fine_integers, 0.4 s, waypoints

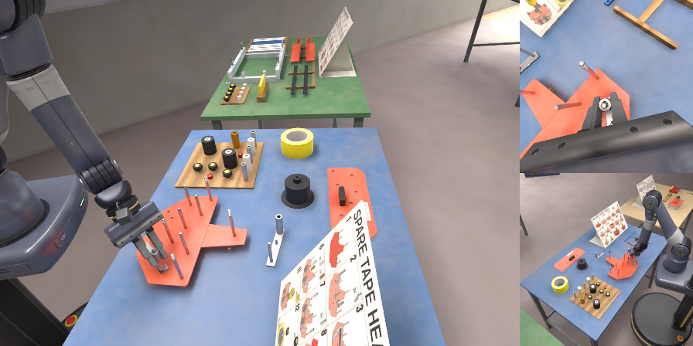R 391 -96 65, 33 -36 -87, -74 -68 0, 18. Base. Camera 625 -569 625, 4 79 -61, 99 -12 -9
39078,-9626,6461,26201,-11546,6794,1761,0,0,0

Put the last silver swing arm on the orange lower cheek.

39073,-9618,6550,26195,-11548,6793,3261,-17,-22,-1
